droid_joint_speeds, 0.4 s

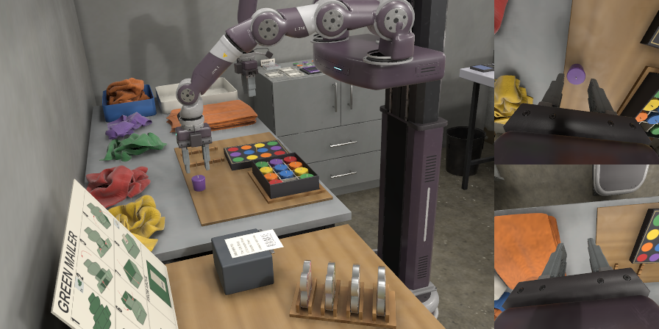R joints 37 21 44 101 1 14 -44, 312 -376 158, 0 1 -100, -11 99 1, 42. L joints -13 85 -5 51 0 47 103, 599 67 82, 2 0 -100, -100 0 -2, 46. Torso joints 832. Base. Camera 746 1337 634, -21 -89 -40, -96 26 -8

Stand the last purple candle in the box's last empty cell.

[0.00, 0.00, 0.00, 0.00, 0.00, 0.00, 0.00, 0.55, 0.00, 0.16, -0.02, -0.17, 0.00, 0.03, 0.00, 0.40, 0.000, 0.000, 0.000, 0.000]
